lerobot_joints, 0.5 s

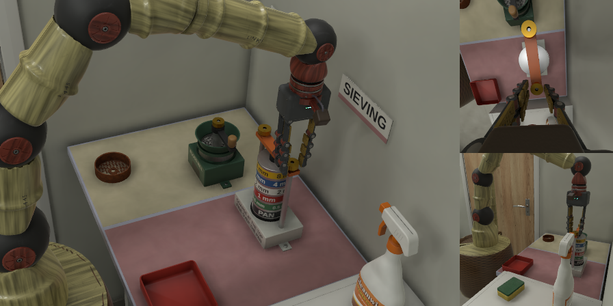R joints 5 7 22 84 0 67 -84, 600 -47 244, -1 0 -100, 98 -18 -1, 36. Torso joints 122. Camera -75 -809 1088, 43 64 -64, 86 -51 7
{"j1.pos": 4.8, "j2.pos": 7.0, "j3.pos": 22.3, "j4.pos": 84.0, "j5.pos": 0.0, "j6.pos": 67.0, "j7.pos": -84.4, "grip.pos": 27, "t1.pos": 122.1}

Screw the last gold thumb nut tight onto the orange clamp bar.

{"j1.pos": 4.9, "j2.pos": 7.0, "j3.pos": 22.3, "j4.pos": 84.0, "j5.pos": 0.1, "j6.pos": 66.8, "j7.pos": -149.5, "grip.pos": 12, "t1.pos": 122.1}
